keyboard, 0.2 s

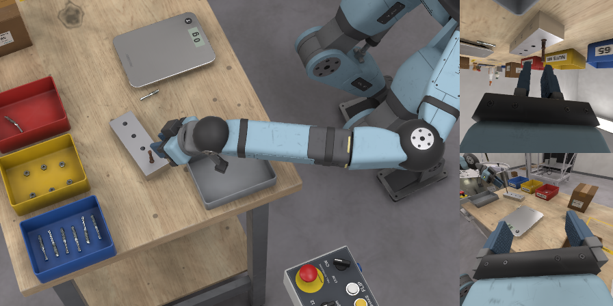R -144 1296 1419, -49 7 -87, -86 -19 47, 94. L -181 1415 829, -64 71 30, -50 -9 -86, 21. Camera 1516, -2 87 49, 100 3 0

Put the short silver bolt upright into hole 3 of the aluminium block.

L> d2 r15 w18 k11 e8 j4 z12
